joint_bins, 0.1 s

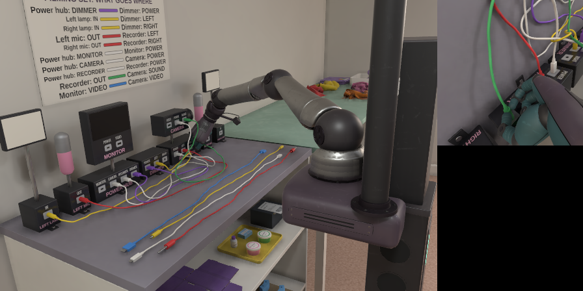R joints 41 78 33 31 -5 57 -147, 742 -346 38, 61 -38 -69, -1 87 -49, 1, tips 22 34 107, 19 56 107, 6 45 62, -10 43 56, -22 42 51. Torso joints 622. Base. Camera -188 905 519, 53 -80 -30, -84 -54 -5

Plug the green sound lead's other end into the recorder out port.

130 126 128 133 128 126 128 0 128 120 134 127 134 134 128 128 128 128 128 128 128 128 128 128 128 128 128
